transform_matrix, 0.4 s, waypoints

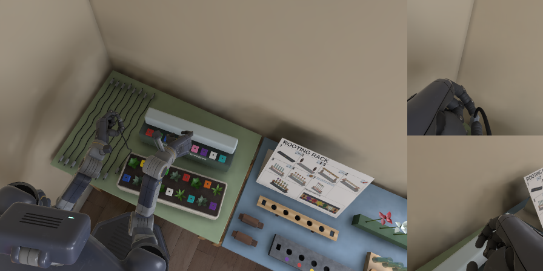R 556 -82 316, 56 44 -71, 62 -78 0, 12, tips 18 28 107, 18 66 107, 6 43 74, -10 40 66, -22 39 59. L 515 151 305, 80 -33 -49, -53 -77 -35, 2, tips 18 -34 106, 19 -58 108, 7 -45 62, -10 -43 55, -22 -42 51. Base. Camera 147 -271 1477, 36 7 -93, 40 -91 8
right matrix: 0.553 0.620 0.557 0.556 0.441 -0.785 0.436 -0.082 0.707 0.004 -0.707 0.316; gripper: 0.012; thumb: 0.018 0.028 0.107; index: 0.018 0.066 0.107; middle: 0.006 0.043 0.074; ring: -0.010 0.040 0.066; little: -0.022 0.039 0.059
left matrix: 0.261 -0.534 0.804 0.515 -0.544 -0.769 -0.335 0.151 0.798 -0.350 -0.492 0.305; gripper: 0.002; thumb: 0.018 -0.034 0.106; index: 0.019 -0.058 0.108; middle: 0.007 -0.045 0.062; ring: -0.010 -0.043 0.055; little: -0.022 -0.042 0.051
base: 0.000 0.000 0.000

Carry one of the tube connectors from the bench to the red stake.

right matrix: 0.555 0.619 0.556 0.558 0.439 -0.785 0.436 -0.082 0.706 0.002 -0.708 0.315; middle: 0.006 0.044 0.074; ring: -0.010 0.041 0.066; little: -0.021 0.039 0.060
left matrix: 0.263 -0.535 0.803 0.516 -0.544 -0.769 -0.334 0.152 0.797 -0.349 -0.493 0.304; gripper: 0.000; thumb: 0.019 -0.042 0.102; index: 0.020 -0.051 0.104; middle: 0.007 -0.045 0.063; little: -0.021 -0.041 0.051
base: -0.055 0.001 0.000
